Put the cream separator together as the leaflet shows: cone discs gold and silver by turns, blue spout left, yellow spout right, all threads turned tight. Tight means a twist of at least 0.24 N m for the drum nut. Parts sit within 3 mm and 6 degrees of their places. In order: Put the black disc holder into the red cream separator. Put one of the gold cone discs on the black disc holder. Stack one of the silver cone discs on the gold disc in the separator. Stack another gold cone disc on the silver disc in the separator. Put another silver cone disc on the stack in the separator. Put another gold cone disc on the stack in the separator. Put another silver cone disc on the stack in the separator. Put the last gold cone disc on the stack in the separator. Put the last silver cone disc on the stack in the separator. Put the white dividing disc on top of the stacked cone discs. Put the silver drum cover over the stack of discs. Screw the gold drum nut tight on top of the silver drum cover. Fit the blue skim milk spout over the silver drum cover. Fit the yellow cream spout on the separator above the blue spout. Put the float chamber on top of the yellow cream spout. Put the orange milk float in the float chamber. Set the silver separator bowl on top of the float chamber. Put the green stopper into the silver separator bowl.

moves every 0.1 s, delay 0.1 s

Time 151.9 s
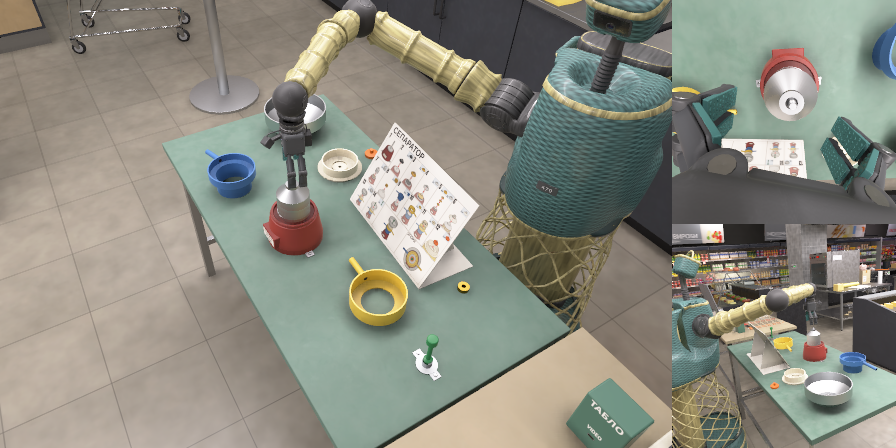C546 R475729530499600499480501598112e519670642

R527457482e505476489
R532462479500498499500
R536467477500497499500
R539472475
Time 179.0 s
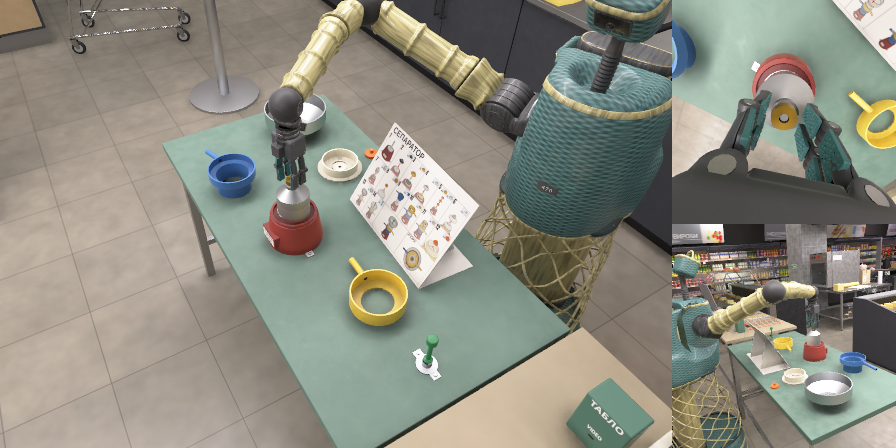C546 R470739533500600500585500447044e521665641

R501499500500447500500
R500500499500448500500e496513504
R501500500500448500500
R501500500500448500500
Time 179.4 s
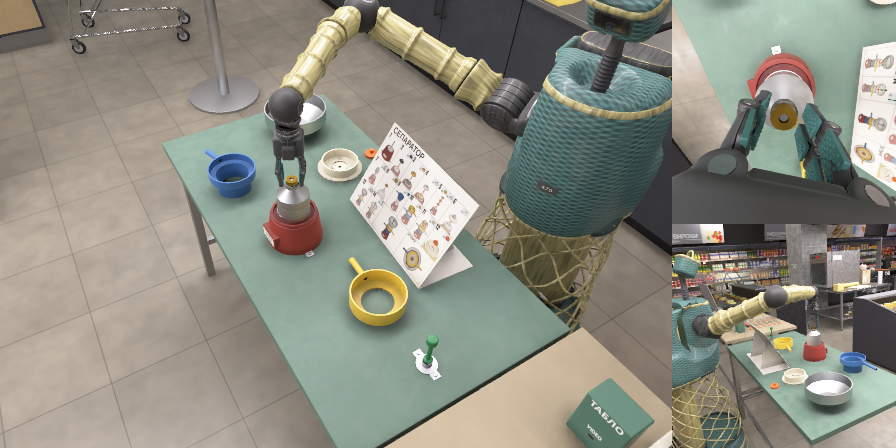C546 R470739533500600500597500522044e519671643

R501499499500448500500e497511503
R501499499500447500500
R500500500500448500500
R500499500499448501500e498509503
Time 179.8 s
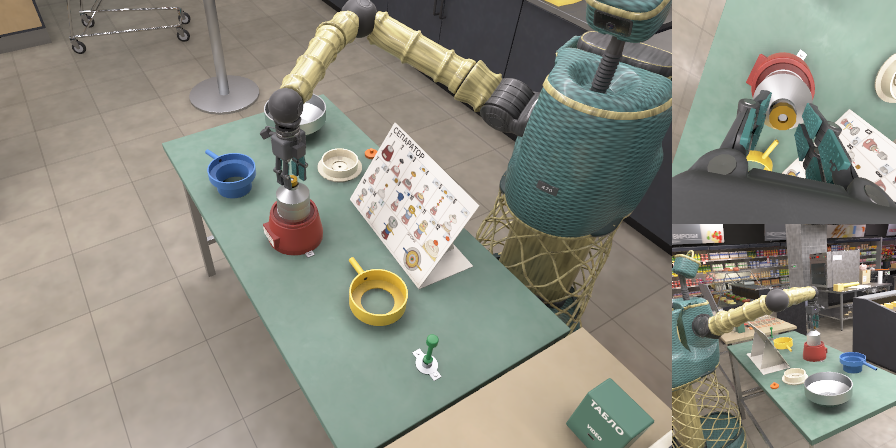C546 R470739533500600500553500585044e518674643

R501499500500448500500
R501500500500449500500e498509502
R501500499500461500500
R501499500500476500500
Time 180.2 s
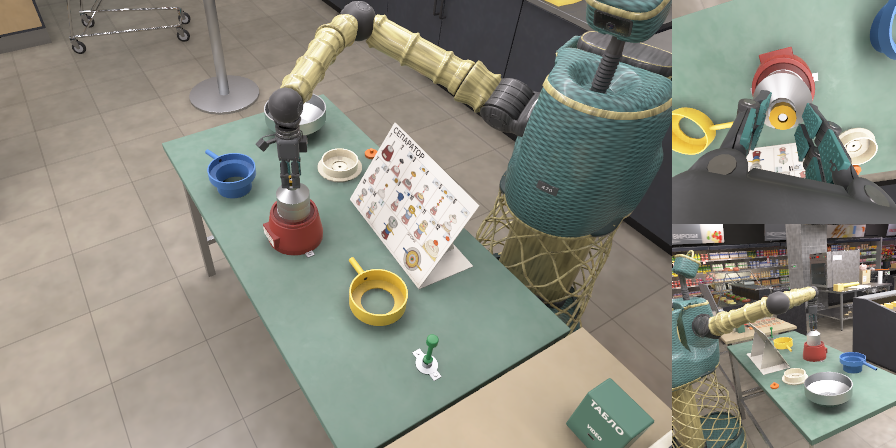C546 R470740533500600500486500599044e517678644

R501498500500489500500
hold
hold
R500500500500500500478
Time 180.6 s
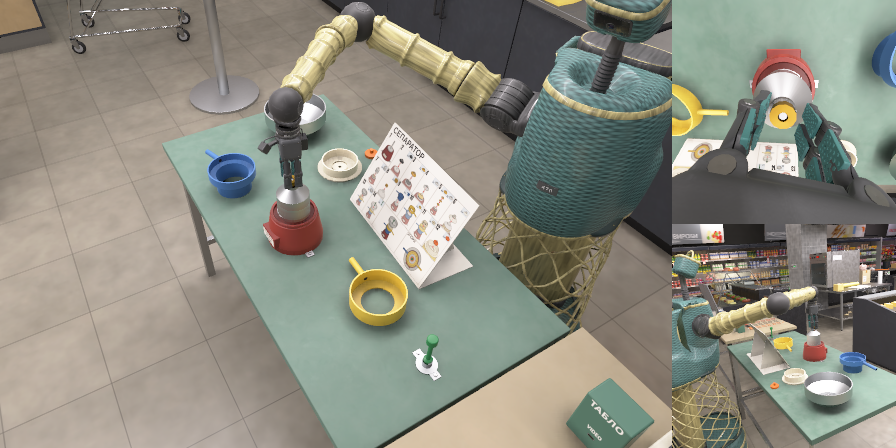C546 R470739533500600500476500597044e517678644

hold
hold
hold
R501500501500502500500
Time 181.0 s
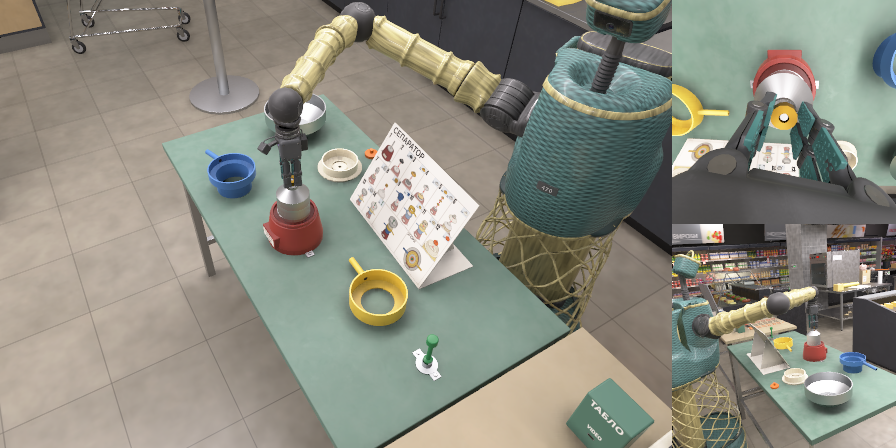C546 R470739533500600500475500597031e517678644

R501500501500519500500
R501500501501539500500e501496499
R501500501501550500500
R501500501500552500500
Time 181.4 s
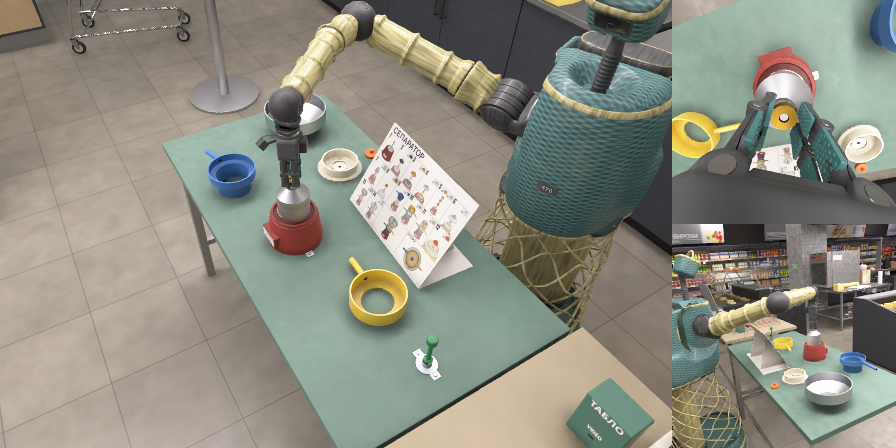C546 R470739533500600500523500597031e517677644

R501500501501552500500e502492499
R501500501501552500500
R501500501500552500500
R501500501501552499500e502492497
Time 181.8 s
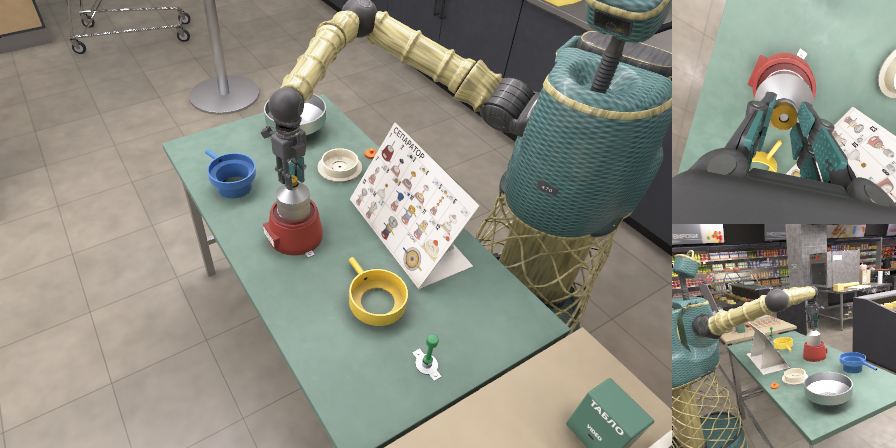C546 R470739533500600499584501555031e518673643

R501500501501552499500
R501500501500552499500
R501500501500552499500e504487497
R501500501501554499500e503488496
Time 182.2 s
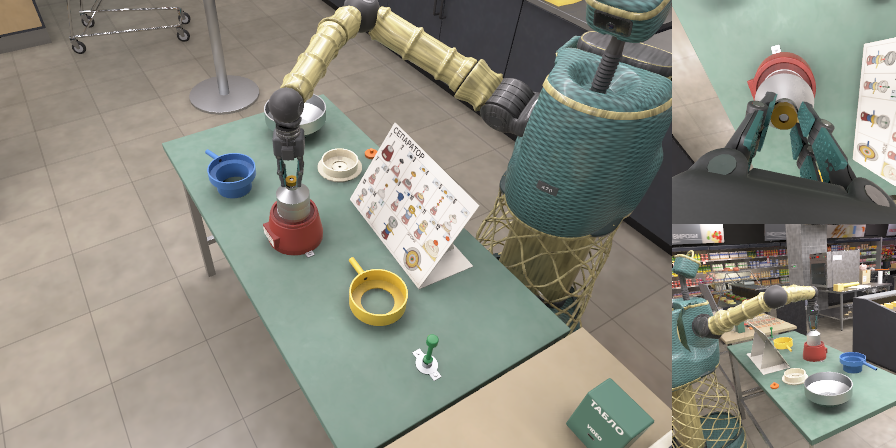C546 R470739533500600499598500481031e520668642

R501500501501555499500
R501500501501554499500e505485494
R501500501501554499500
R501500501500555499500e506483493
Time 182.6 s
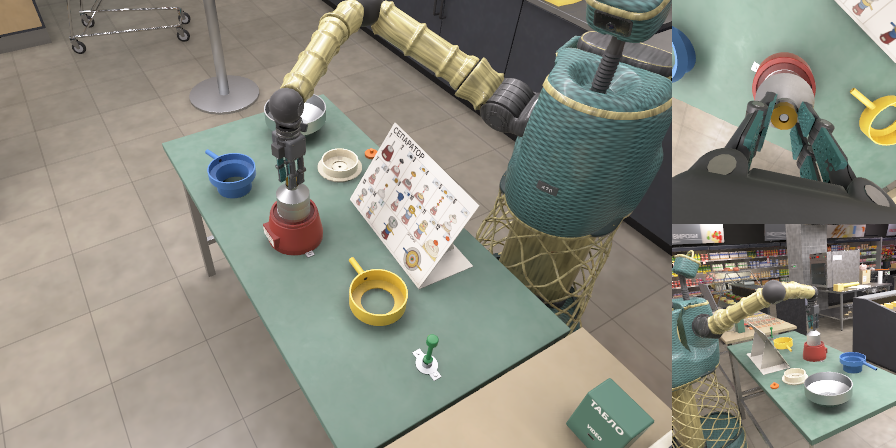C546 R470739533500600500555500416031e522662640

R501500500500555500500e506482493
R501500500500554500500
R501500500500555499500e508478490
R501500500500555499500e508479489
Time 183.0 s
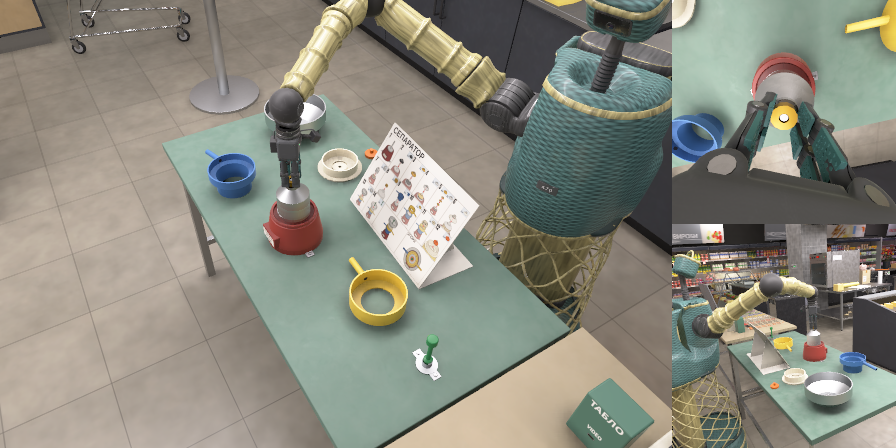C546 R470739533500600500477500403031e525653636

R501500500500554500500e509477487
R501500500501554500500e511475485
R501500500501554500500
R501500500500554500500e513472480
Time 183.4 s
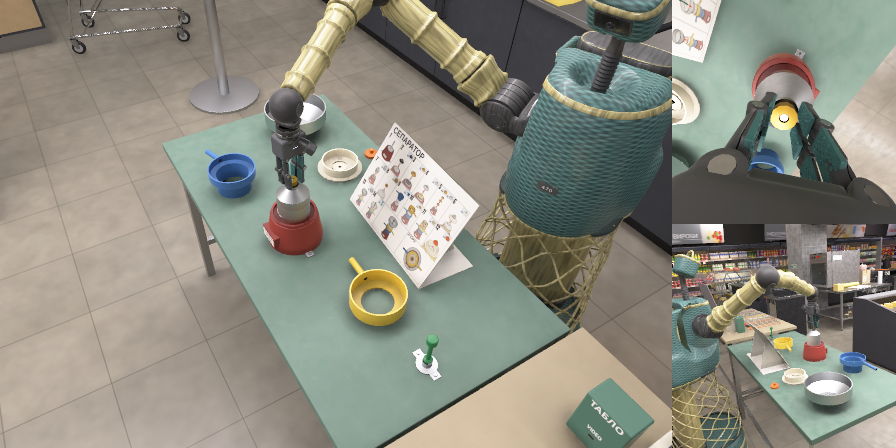C546 R470740533500600500414500449031e530643630

R501500500500554499500e512473479
R501500500501554499500e513473476
R501500500501544499500
R501500500501523500500
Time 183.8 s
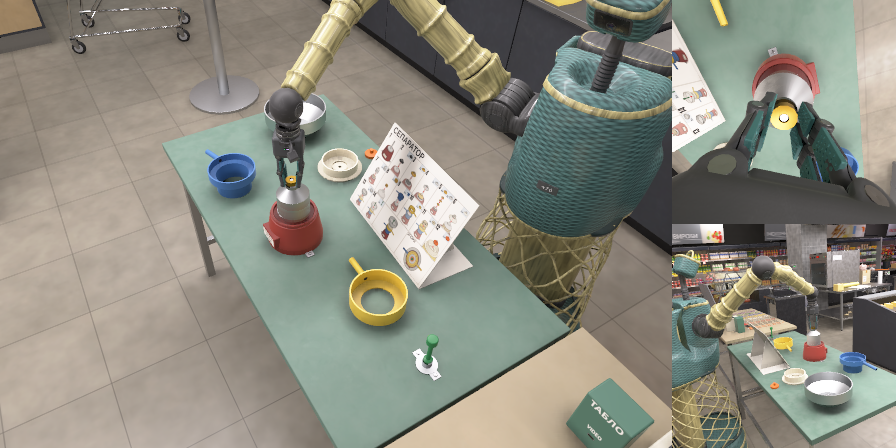C546 R470740533500600500402500522031e535632621

hold
hold
R501500500500499500513
hold
